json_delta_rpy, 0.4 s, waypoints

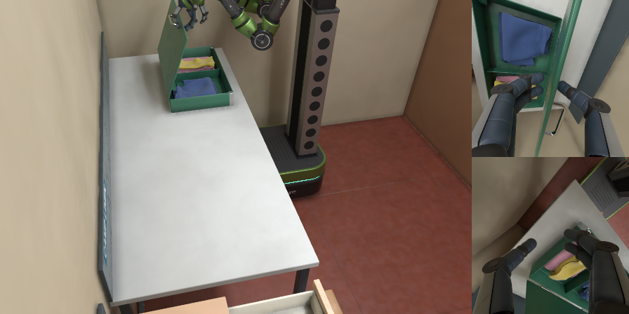R 446 -313 992, 0 0 -100, -75 66 0, 42, tips 0 -31 146, 12 29 147, -12 29 147. L 576 129 1153, 28 0 -96, 95 11 28, 20, tips 0 19 145, 12 -18 147, -12 -18 146. Base. Camera 773 1980 1953, -18 -74 -65, -97 23 1

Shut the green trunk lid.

{"right": {"position": {"x": 0.0, "y": -0.1, "z": 0.0}, "thumb": {"thumb_x": 0.0, "thumb_y": -0.5, "thumb_z": -0.1}, "index": {"index_x": 0.0, "index_y": 0.1, "index_z": -0.1}, "middle": {"middle_x": 0.0, "middle_y": 0.1, "middle_z": -0.1}}, "left": {"position": {"x": -47.1, "y": -0.9, "z": -26.0}, "rotation": {"roll": 0.9, "pitch": -4.9, "yaw": -1.8}, "grip": 0.20, "thumb": {"thumb_x": 0.0, "thumb_y": 2.0, "thumb_z": 0.0}, "index": {"index_x": 0.0, "index_y": -2.2, "index_z": 0.0}, "middle": {"middle_x": 0.0, "middle_y": -2.2, "middle_z": 0.0}}, "base": {"forward": 0.1, "left": 0.0, "turn_left": 0.0}}
